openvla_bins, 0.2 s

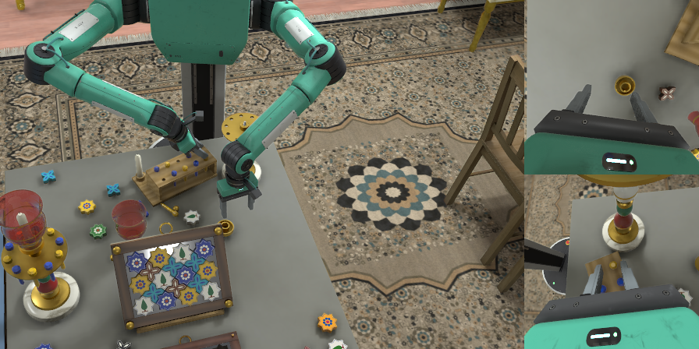R -193 -77 1886, 47 39 79, 41 70 -59, 34. L -74 103 1764, -3 72 69, -91 27 -32, 75. Base. Camera 2298, 7 -66 -75

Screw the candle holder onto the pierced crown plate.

128 128 128 128 128 128 78 112 142 135 138 107 112 173 128 128 128
